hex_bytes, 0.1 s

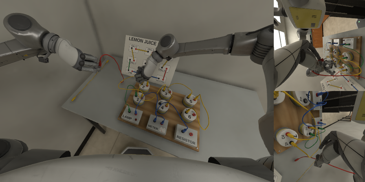R 1 425 426, -68 63 38, -19 35 -92, 12, tips 16 31 122, 18 71 124, 6 47 80, -11 44 71. L -161 280 336, 64 63 44, -59 5 80, 0, tips 18 -41 123, 19 -62 123, 7 -48 71, -11 -45 63. Base. Camera 616, 0 81 59, 100 0 0

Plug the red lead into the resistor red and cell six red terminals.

7DB8058917E48057B5E0C80080080080080080080080080080080080083D8DE79A8197A683DFFF8007F37FF80280D7FA8007FD7ED8007FB7F3800800800
